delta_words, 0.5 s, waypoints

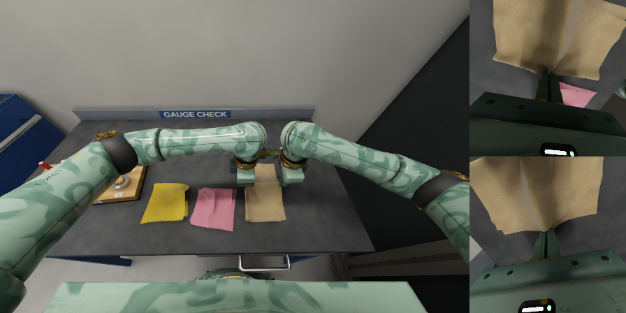R 163 472 260, 3 100 0, -1 0 100, 2. L 30 473 260, 0 100 0, -1 0 -100, 2. Base. Head 0 52. Camera 1344, 0 79 62, 100 0 0

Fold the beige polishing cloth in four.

R right 3 up 58 away 7 tipaway 0 close 1 L right 2 up 58 away 8 tipaway 0 open 2
